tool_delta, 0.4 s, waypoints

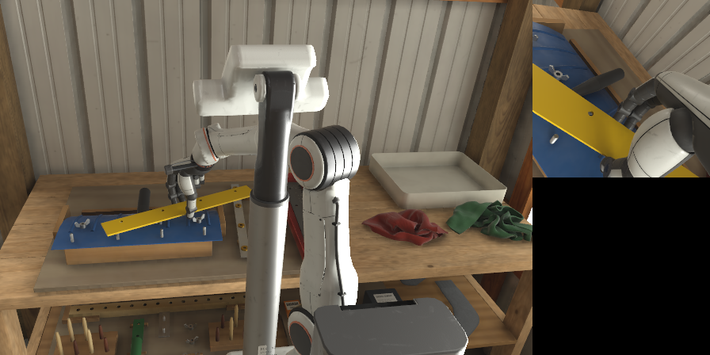R -199 721 1159, -1 100 3, -55 -3 83, 57, tips 22 27 176, 33 105 178, 8 104 178, -14 61 79, -31 59 72. Base. Camera 861, 3 47 88, 100 -6 0

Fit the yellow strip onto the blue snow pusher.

R627521506500498546485t501520496i499491499m500490497r499500500l501500500 B500500500
